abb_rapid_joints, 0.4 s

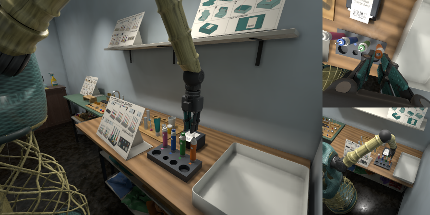R joints 145 39 -23 106 -30 -28 -11, 570 -638 1023, 1 1 -100, -7 -100 -1, 19. Torso joints 812. Base. Camera 7 -945 1335, 72 62 -32, 65 -76 -2
MoveAbsJ [144.7,38.9,-23.0,106.4,-30.0,-27.6,-11.2], vmax, fine, tool0;
g_MoveTo 18.6;
Set_torso [812.2];
Set_base [0.0,0.0,0.0];

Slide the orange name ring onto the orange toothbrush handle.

MoveAbsJ [145.0,39.3,-24.2,106.3,-30.4,-27.6,-12.0], vmax, fine, tool0;
g_MoveTo 0.1;
